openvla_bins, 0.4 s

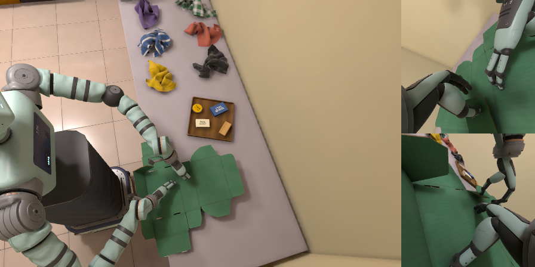R -176 278 1151, 4 28 96, 73 -67 17, 81, tips 13 -31 88, 18 110 90, 3 110 91. L -81 186 1133, 17 37 91, -68 -63 38, 36, tips 12 -15 105, 18 -64 105, 4 -63 105. Base. Camera 1180, 10 -41 -91

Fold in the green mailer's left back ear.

128 128 128 128 128 128 255 128 128 128 128 128 128 128 128 128 133 142 146 134 132 126 109 128 127 128 128 128 128 128 128 128 128 128 128
